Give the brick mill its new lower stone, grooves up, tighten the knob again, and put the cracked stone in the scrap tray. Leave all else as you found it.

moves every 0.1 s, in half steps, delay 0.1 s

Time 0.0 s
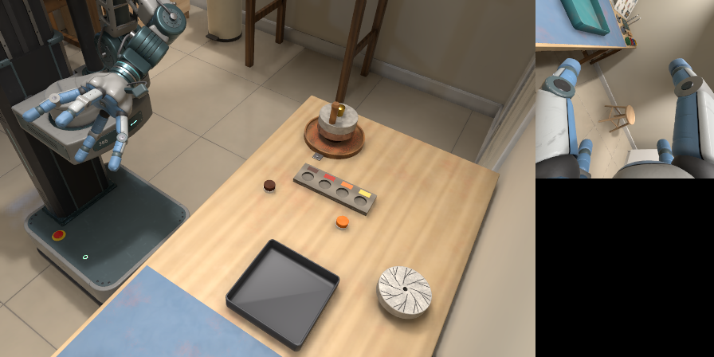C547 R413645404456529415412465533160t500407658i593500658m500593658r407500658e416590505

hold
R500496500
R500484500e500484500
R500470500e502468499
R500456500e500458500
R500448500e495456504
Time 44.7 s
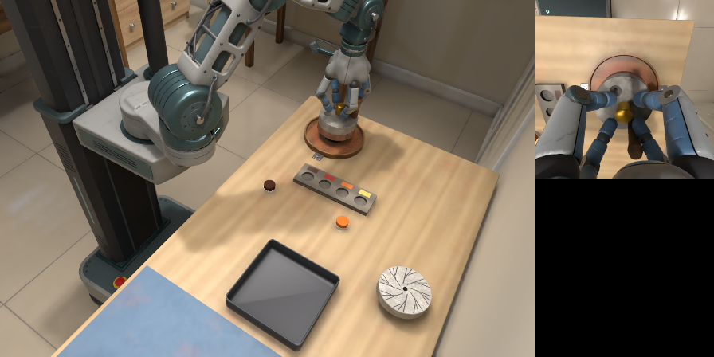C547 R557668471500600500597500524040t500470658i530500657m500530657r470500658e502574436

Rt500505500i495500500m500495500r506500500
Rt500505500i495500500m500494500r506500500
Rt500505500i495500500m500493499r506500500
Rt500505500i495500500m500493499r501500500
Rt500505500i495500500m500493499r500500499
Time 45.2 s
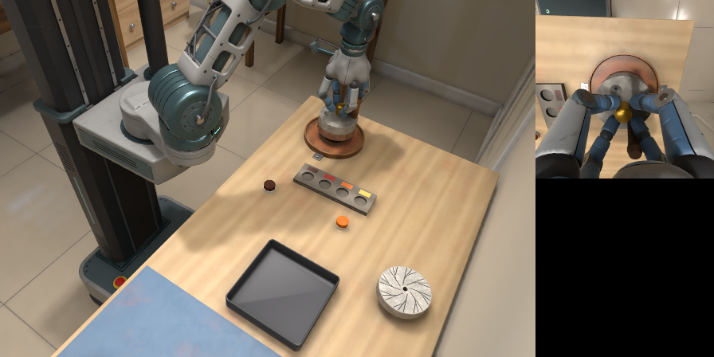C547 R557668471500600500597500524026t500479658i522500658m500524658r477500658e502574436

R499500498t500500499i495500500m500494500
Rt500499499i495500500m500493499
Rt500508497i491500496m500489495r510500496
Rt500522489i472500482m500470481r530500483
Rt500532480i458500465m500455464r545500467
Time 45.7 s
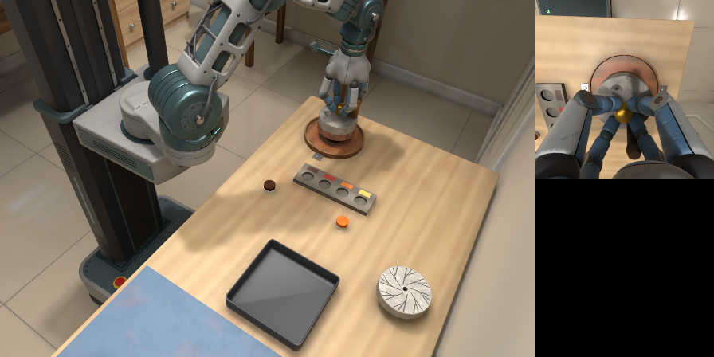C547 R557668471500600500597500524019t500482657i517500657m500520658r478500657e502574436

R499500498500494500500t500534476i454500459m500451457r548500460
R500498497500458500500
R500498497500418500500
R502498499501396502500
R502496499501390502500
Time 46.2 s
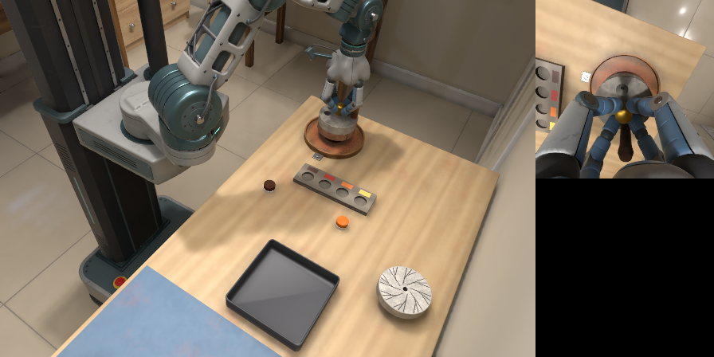C547 R557669471500600500574500567017t500483656i516500657m500519658r479500657e502574435

R503496500500392500500
R501496502502392499500
R503496503500392500500
R503496503500390500500
R501494504499390498500
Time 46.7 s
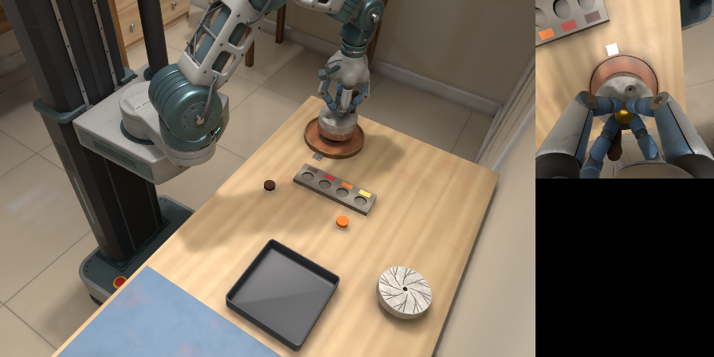C547 R557668470499600500486500599017t500483656i516500657m500519658r479500657e502574435

R501494504499390498500e497506503
R500494506500390500500
R500494506500390500500
R498494507502390499500
R498492507502390499500
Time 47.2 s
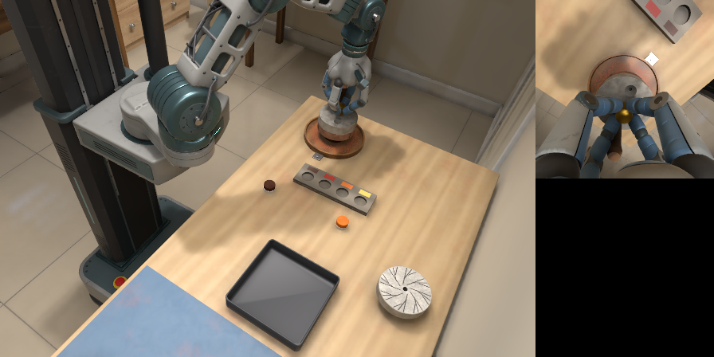C547 R557668470499600500410499543017t500483656i516500657m500519658r479500657e502575435

R497492508500388497500
R497492508499396498500
R495496507500434500500t500532477m499451456
R497498505500472500500
hold
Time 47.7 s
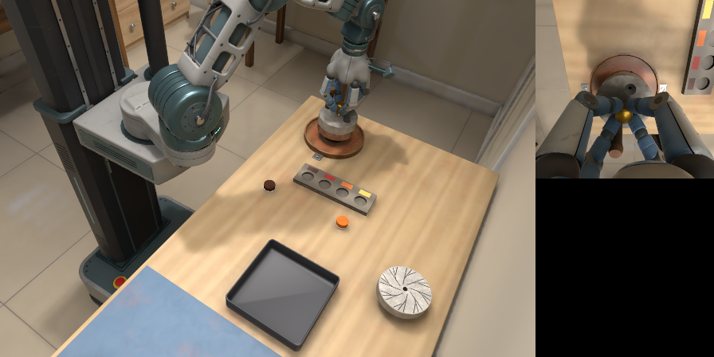C547 R558668470500600499403500475017t500483656i516500657m500519658r479500657e502574435

hold
hold
R494474505
R495448504
R500430500503502500500
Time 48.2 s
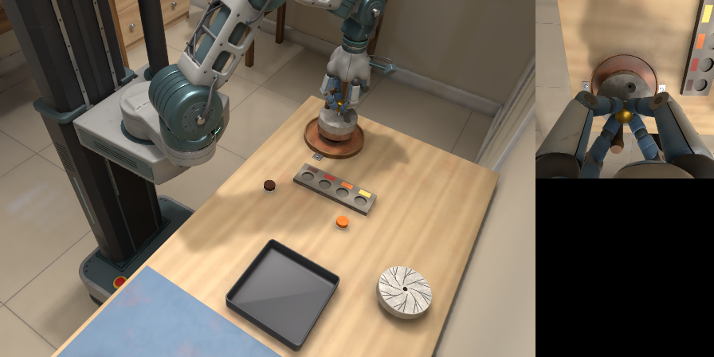C547 R557663471500600499403500475017t500484656i515500656m500520658r478500657e500573435

R509430489501504502500t500531479m499451455
R534448460500510500500t500528483i460500466m499454461r544500466
R557470432500516500500t500530479i457500460m499451455r548500460
R573484410500524500500m499451455e534520473
R579492402500530500500i457500461m499451455
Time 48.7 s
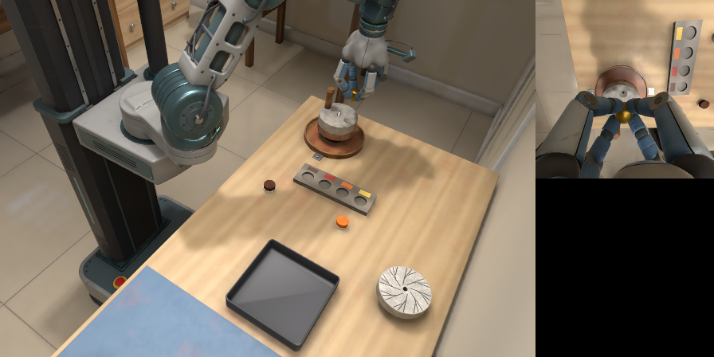C547 R568651458500600500401500486017t500484656i515500656m500520658r478500657e503573430

R581496401500534500500t500530480m499451455
R582498399500536500500
R582506399499536498500m499451455
R581516401499538498500m499451455
R576532405499538498500m499451455
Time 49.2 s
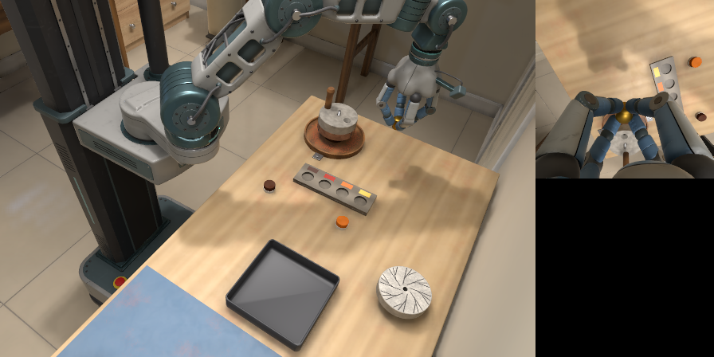C547 R589652431499600500402499518017t500484656i515500656m500520658r478500657e518581422

R573550410499536498500m499450454
R563574424499534498500m499450454
R551594440499532498500m498450454
R534606463499526498500m498450454
R518606481499518498500t499530480m498450454e521554490
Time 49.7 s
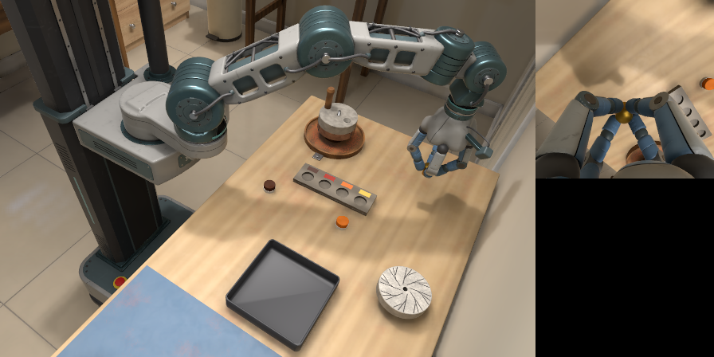C547 R603672413499600500411499546017t500484656i515500656m500520658r478500657e533597417

R506596495500510497500m498450454
R500580500m498450454
R500558503t499530481i457501462m498450454
R501536504499500498500t499530481i457501462m498450454
R500516503t499530481i457501462m498450454
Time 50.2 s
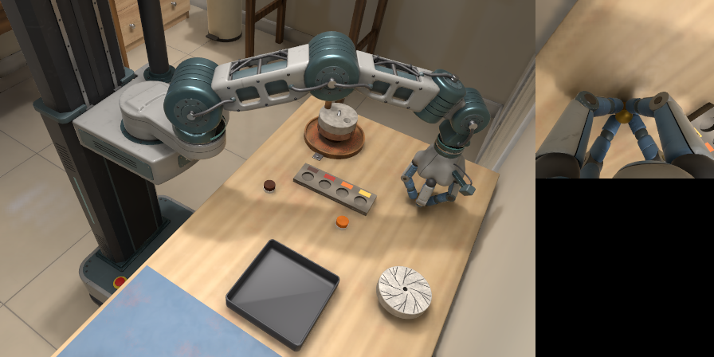C547 R604690412499600500414499551017t500484656i515500656m500520658r478500657e535605416

Rt499530480i457501461m498450453r548501459
Rt499530480i457501461m498450453r548501459
Rt499530480m498450453r548501459
Rt499529481i457501462m498450453r548501459
Rt500516492i475501484m498470481r528501484
Rt500501500i500500499m500501500r499500500
Rt500498500i502500500m500502500r498500500
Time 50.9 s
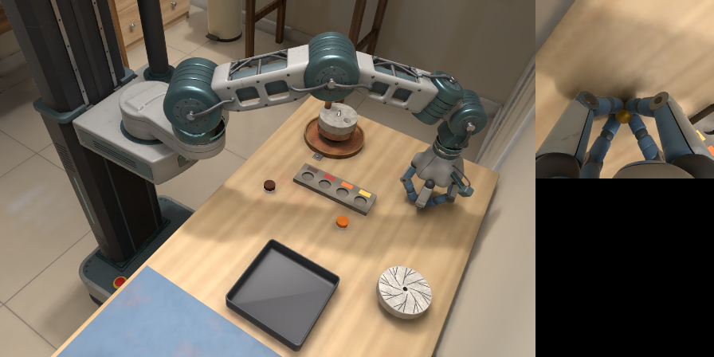C547 R604690412500600500414500551018t500483656i516500656m500520658r478500657e535605416

Rt500496500i504500500m500504500r496500500
R498504501t500489500i512500500m500510499r490500500
Rt500474500i527500500m500523498r476500499
Rt500467500i534500501m500530499r469500500
Rt500465501i537500501m500534500r465500500
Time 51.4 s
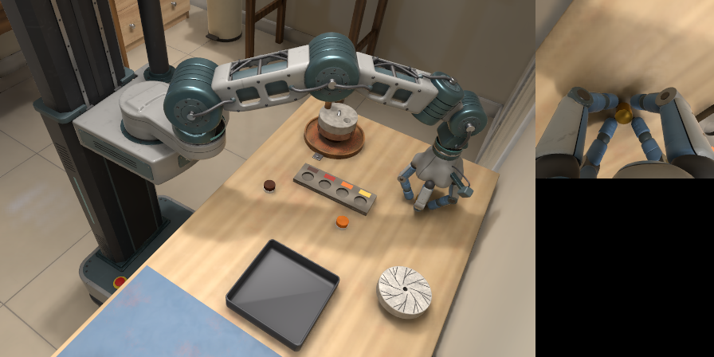C547 R604691412500600500414500551056t500462657i535500657m500537657r460500657e535605416

Rt500473500i530500500m500528500r473500500
Rr485500500
hold
Rt500498500i503500500
hold
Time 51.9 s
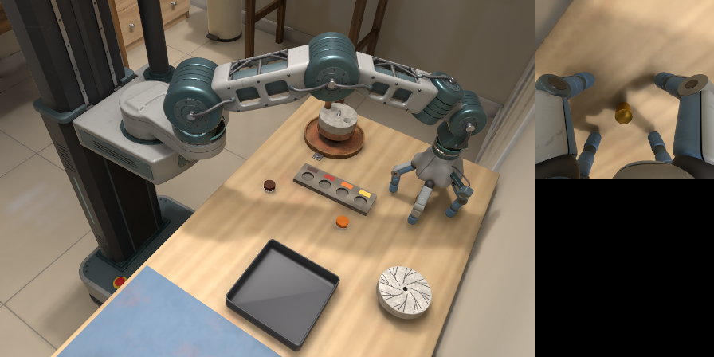C547 R604691412500600500414500551122t500429657i571500657m500570657r430500658e535605416

hold
R500486500
R500464500
R495440507499496493500
R486422515498494483500
R468414533499490472500
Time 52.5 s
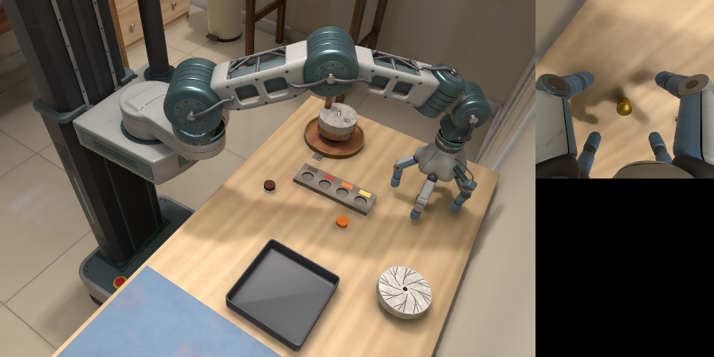C547 R604682413503600499413503549122t500429657i571500658m500570657r430500658e530597416

R446420557500484460500
R429438580503480458500
R419458592505478464500
R418478598504476478500
R418490601503476495500e429472516
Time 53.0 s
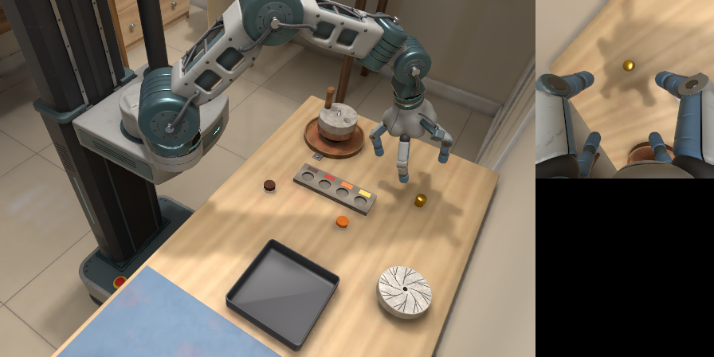C547 R589666431536593503412532535122t500429657i571500658m500570657r430500658e499575417

R421498601501476513500
R419502599495476528500
R424506601490478540500
R423508604486480544500
R433520590486484539500
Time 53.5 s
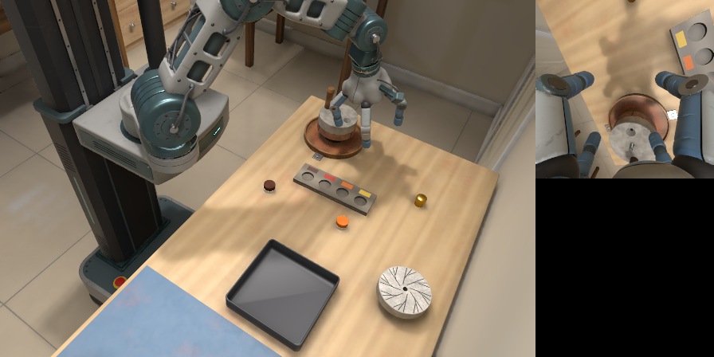C547 R567666458517598506403516516122t500429657i571500658m500570657r430500658e497573428

R447536570490488528500
R466548543493494517500
R485550519
R497538505
R500518500
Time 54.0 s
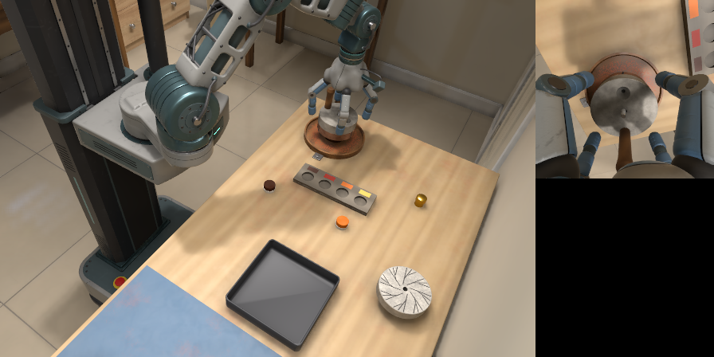C547 R557676471500600499400500508122t500429657i571500658m500570657r430500658e504577437

hold
hold
Rt500505500i495500500m500495500r504500500
hold
Rt500505500m500495500
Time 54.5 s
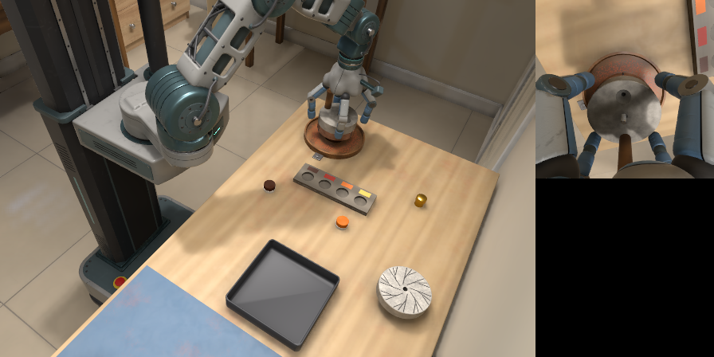C547 R557677471500600500400500508115t500433657i568500658m500567657r432500658e504577437

Rt500505500i495500500m500495500r504500500
Rt500505500i495500500m500495500r504500500
Rt500505500i495500500m500495500r504500500
Rt500505500i495500500m500495500r504500500
Rt500505500i495500500m500495500r504500500
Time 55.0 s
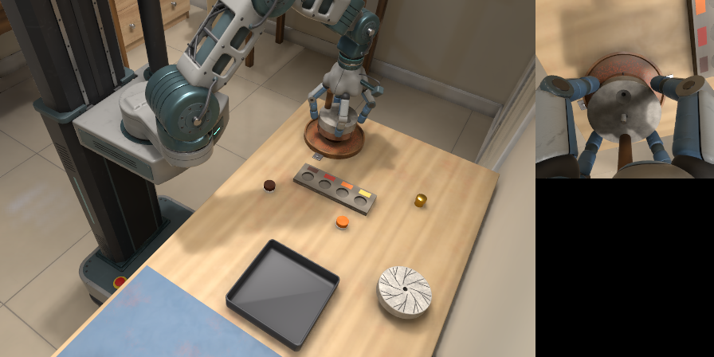C547 R557677471500600500400500508101t500440657i560500658m500560657r438500658e504577437

Rt500499500i495500500m500495500r504500500
Rt500499500i500500499m500499500r504500500
Rt500502500i499500500m500499500r501500500
Rt500518498i476500497m500477497r523500497
Rt500533493i454500487m500454487r545500488
Rt500542487i441500475m500440475r559500476
R500496500
R500476500t500540488i442500476
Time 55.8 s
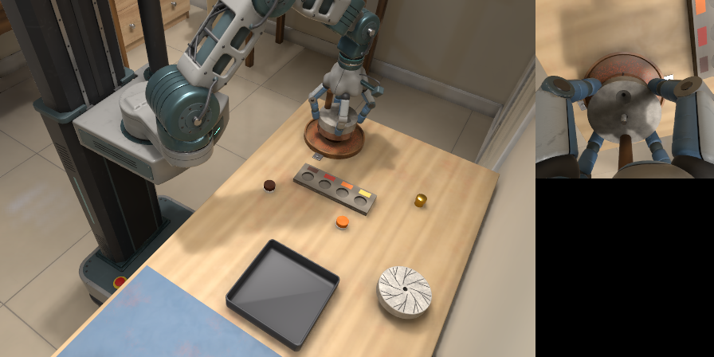C547 R557677471500600500400500508096t500442657i557500657m500557657r442500658e504577437

R500452500
R502432499
R510426494
R540442479500504500500
R571462462500508500500
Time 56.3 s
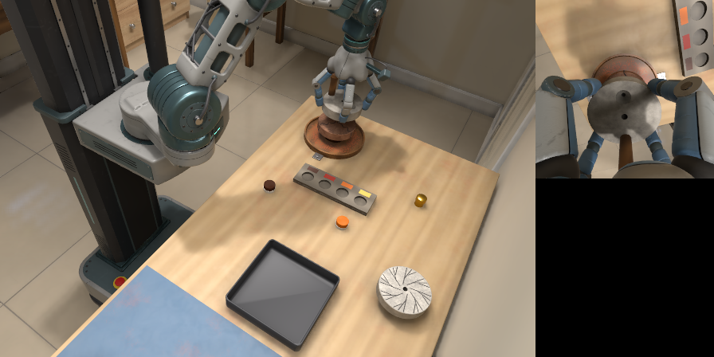C547 R561662469500600500400500509096t500442657i557500657m500557657r442500658e502574434

R594482447498512501500e556532494
R605492443500514500500
R605504441500516500500
R603514442500518500500
R596538448499518498500
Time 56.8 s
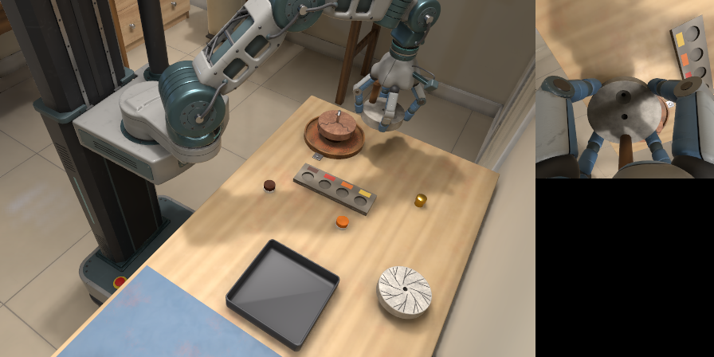C547 R587662454499600500402499522096t500442657i557500657m500557657r442500658e520584433

R583562455500516497500
R557586469500514497500
R535596480500512497500
R516590491
R504574499
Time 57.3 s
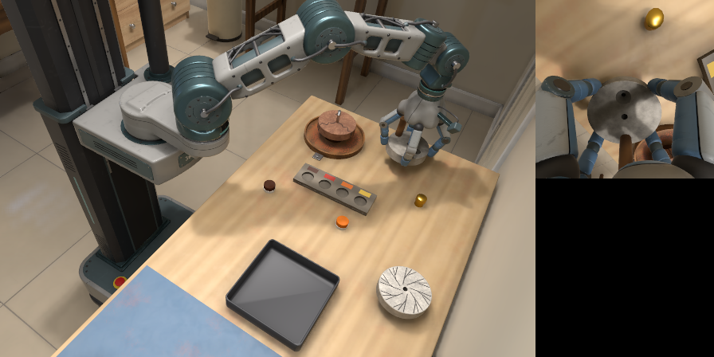C547 R601684446499600500406499533096t500442657i557500657m500557657r442500658e533598433

R498550501499502498500
R497528503
R500510503
hold
hold
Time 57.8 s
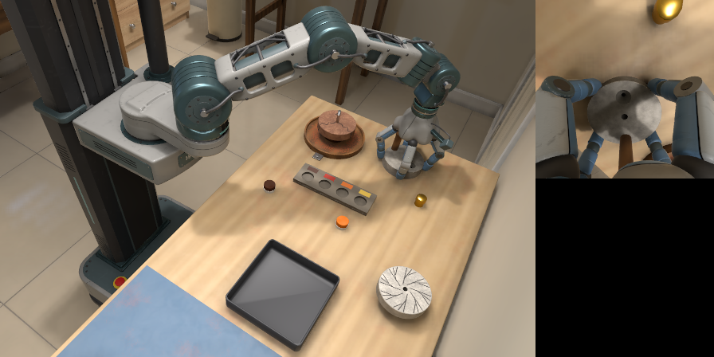C547 R601691446500600500406500534096t500443657i557500657m500557657r442500658e535602433

R500502500t500521497i468500493m500468493r531500494
Rt500499500i499500500m500499500r499500500
Rt500498500i502500500m500502500r498500500
Rt500496500i504500500m500504500r496500500
Rt500491500i510500500m500509500r491500500
Rt500488500i513500500m500513500r488500500
Rt500492501i509500500m500509500r492500500
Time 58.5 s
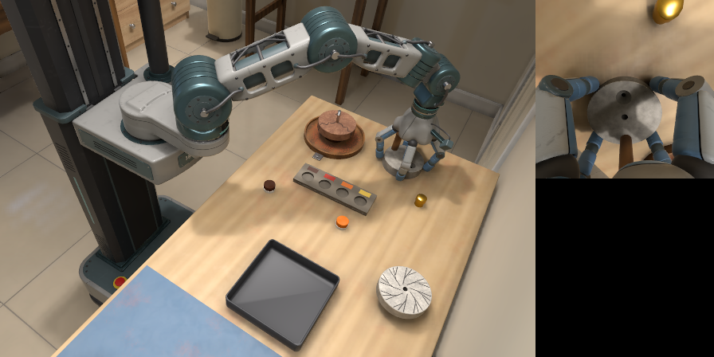C547 R601692446500600499406500534112t500434657i565500658m500565658r435500658e535602433

Ri503500500m500504500r497500500
hold
Rt500501500
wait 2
R500486500
R500462500
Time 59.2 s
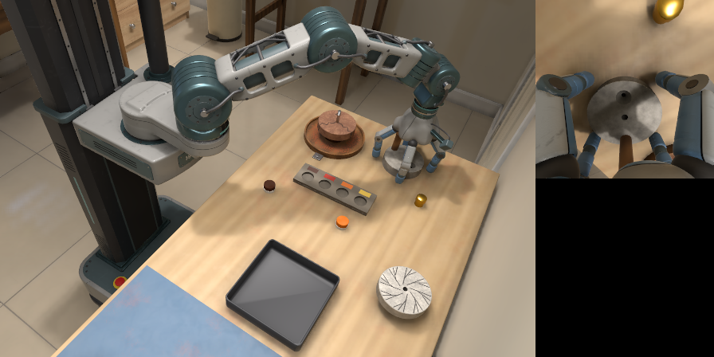C547 R601691446500600499406500534123t500429658i571500658m500571658r429500658e535601433

R496438501502500496500e478470490
R493422501502500487500e456452483
R478410508506500476500e427432474
R456400522511500464500
R428410536514500458500
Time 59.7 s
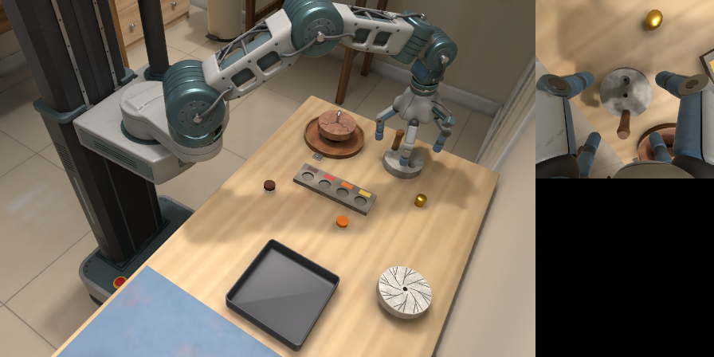C547 R597670449517599503407515534123t500429658i571500658m500571658r429500658e519586428

R403436547515498463500
R391466558511498482500
R388490563503498513500
R394514564493498535500
R401540563487498546500
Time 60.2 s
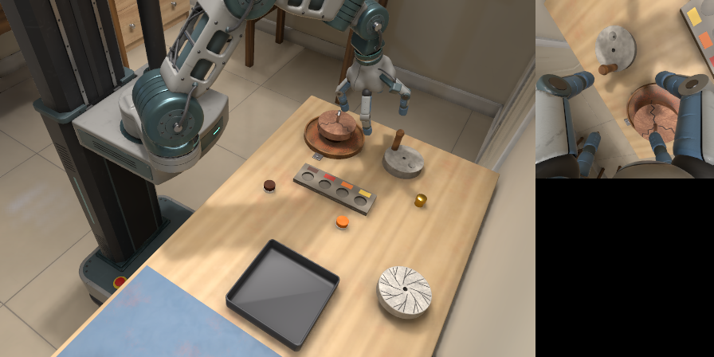C547 R570662463523597509408519535123t500429658i571500658m500571658r429500658e495572427

R420564551484500543500
R450582531485500532500
R478582514490500519500
R491568505e528534520
R498542501
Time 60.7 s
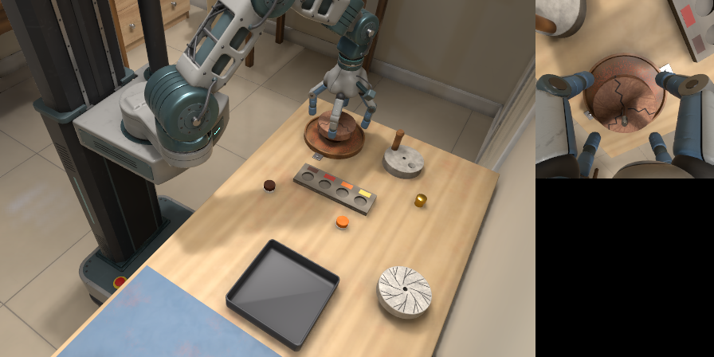C547 R557680471500600499406500534123t500429658i571500658m500571658r429500658e505579437

R500518500
hold
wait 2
Rt500504500i495500500m500495500r504500500
hold
Rt500504500i495500500r504500500
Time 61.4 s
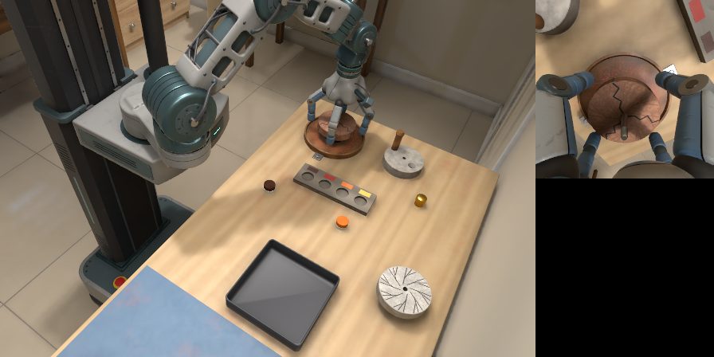C547 R557683471500600500406500534118t500431658i569500658m500569658r431500658e505581438

Rt500504500i495500500m500495500r504500500
Rt500505500i495500500m500495500r504500500
Rt500505500i495500500m500495500r504500500
Rt500505500i495500500m500495500r504500500
Rt500505500i495500500m500495500r504500500
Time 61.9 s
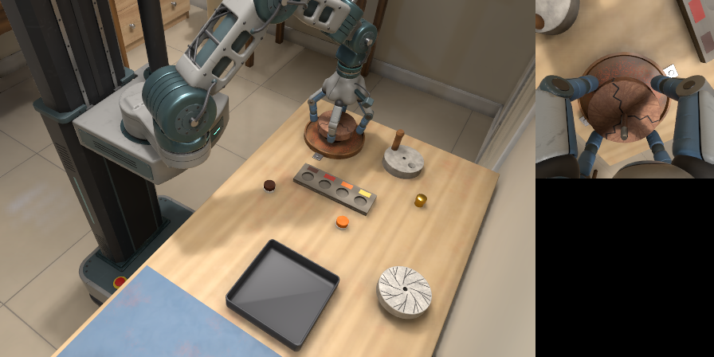C547 R557683471500600500406500534105t500438658i561500658m500562658r436500658e505581438

Rt500505500i495500500m500495500r505500500
Rt500499500i495500500m500500499r505500500
Rt500507499i490500499m500490499r510500499
Rt500523496i467500493m500466493r533500494
Rt500537490i447500481m500446482r553500482
Rt500540487i442500475m500441476r559500476
R498486501r558500477
R498462501t500539488
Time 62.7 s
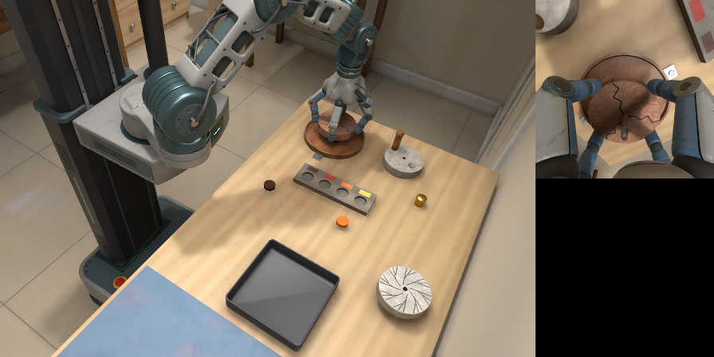C547 R557683470500600500406500534095t500443657i556500657m500558657r441500657e505580437

R500436500
R500420500
R498418491
R490424474500504500500
R481442442498510501500
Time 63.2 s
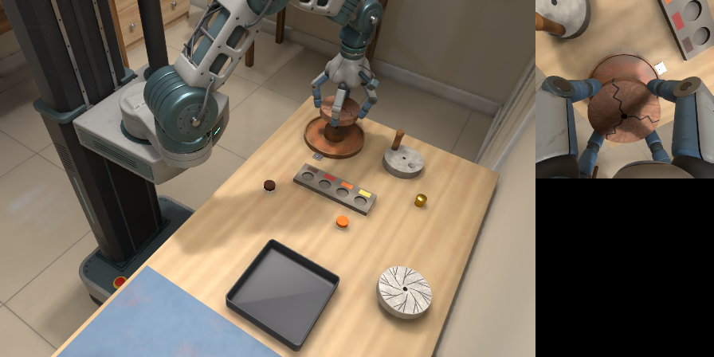C547 R557666469500600500406501534095t500443657i556500657m500558657r441500657e499573433

R471464406501518502500
R464482383501522502500
R459490374500526500500
R458494375498528501500
R460496375498530501500
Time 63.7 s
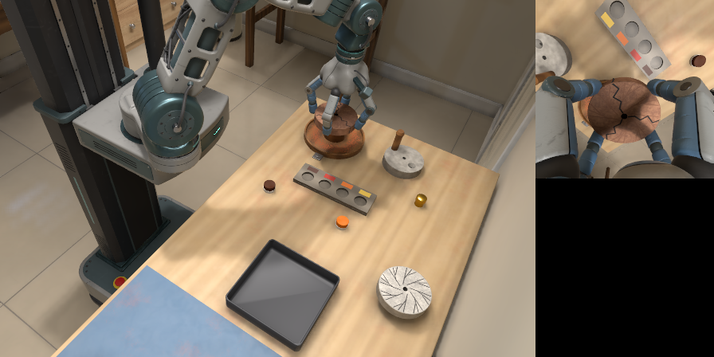C547 R548660443500600500414500551095t500443657i556500657m500558657r441500657e484567417

R462498374500532500500
R459498374500534500500
R459496374498534501500
R460496375498534501500e455502460
R460498375498534501500
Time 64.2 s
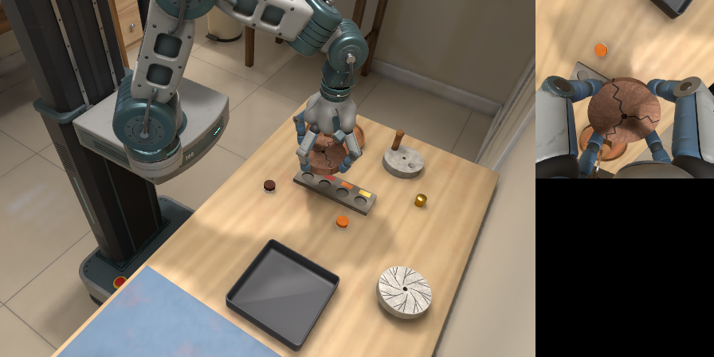C547 R537659410500600500433500574095t500443657i556500657m500558657r441500657e471565405

R458496375500534500500
R460498375500534500500
R460500375500532500500
R459502374498530501500
R460508375498528501500
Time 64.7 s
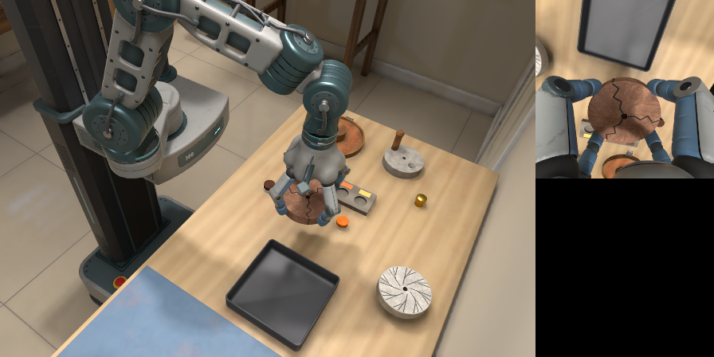C547 R527660377500600501458499591095t500443657i556500657m500558657r441500657e464566395

R463522381499526498500
R465538390499522498500
R472548416497518500500
R483550453498512501500
R496538483
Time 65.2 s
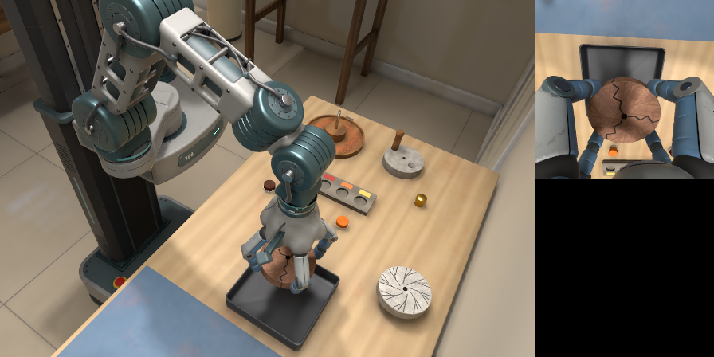C547 R517669350499600500477499597095t500443657i556500657m500558657r441500657e466570384

R500518497
hold
R501496502499500498500
hold
R500500503
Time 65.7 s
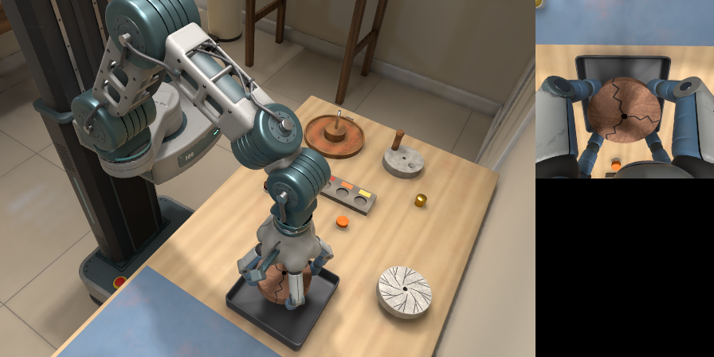C547 R517673349500600500478500598095t500443657i556500657m500558657r441500657e466571384

R502522506
R507546508
R505564506e524528485
R503566503
R497554500
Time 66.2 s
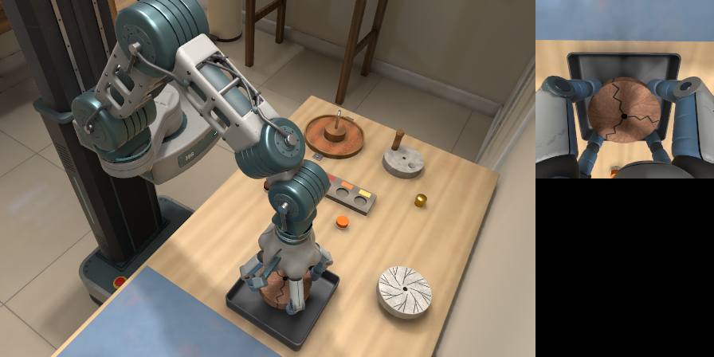C547 R518684350499600500478500598095t500443657i556500657m500558657r441500657e471576381

R500536500
R500516500
hold
hold
hold
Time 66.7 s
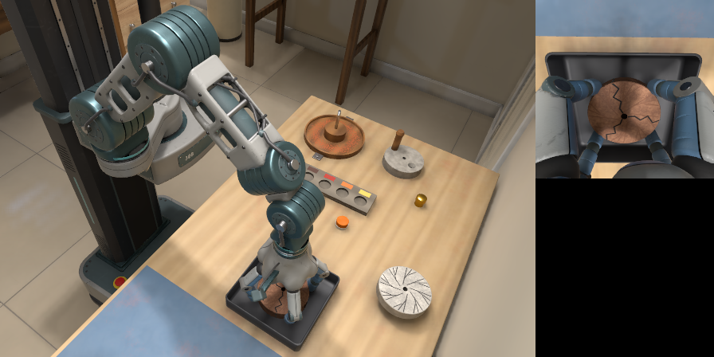C547 R518691350500600500478500598095t500443657i556500657m500558657r441500657e473578379

R500500500t500530493i455500485m500454486r546500486
Rt500510499i484500498m500483498r516500498
Rt500499500i501500500m500501500r499500500
Rt500497500i503500500m500503500r497500500
Rt500496500i504500500m500505500r495500500
Rt500487500i514500500m500513500r487500500
Rm500511500r489500500
Rt500493501i508500500m500506500r495500500
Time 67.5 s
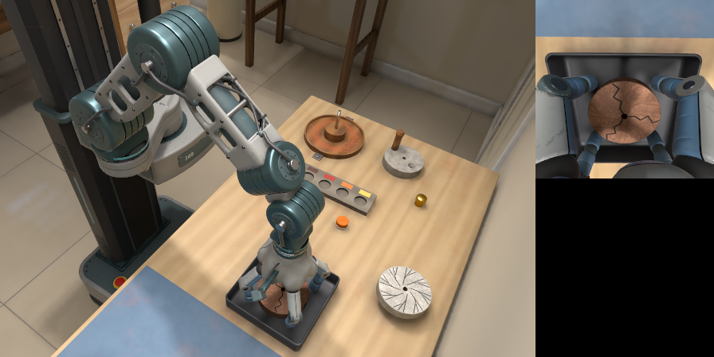C547 R518691350500600500478500598120t500430657i569500658m500570658r429500658e473578379

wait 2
Rt500501500
hold
R500494500
R500474500
R501450502
R507428502498500494500
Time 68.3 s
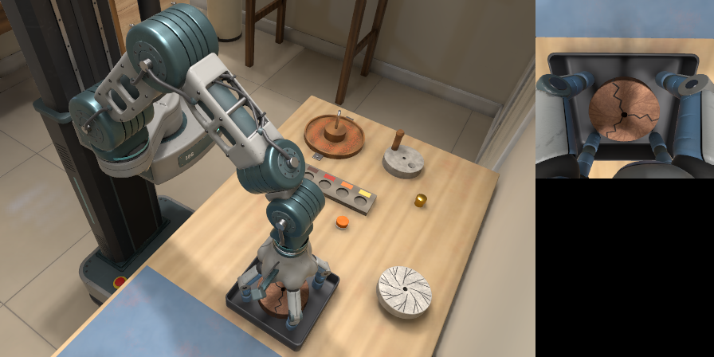C547 R518687350500600500478500598122t500430658i571500658m500571657r429500658e471576381

R521416503494500487500
R555420505492500475500
R592434508488500465500
R618458511486500459500
R627480512483500456500
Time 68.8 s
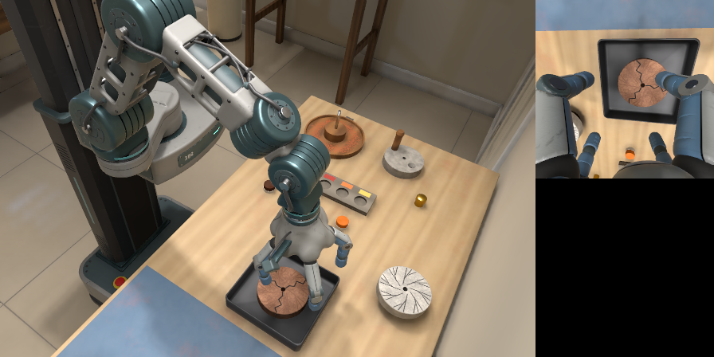C547 R536668351524597491480514597122t500430658i571500658m500571657r429500658e466570387

R628494513483500456500
R624500511484500461500
R603502509489500469500e544524502
R577502507493500480500e535524501
R542502503
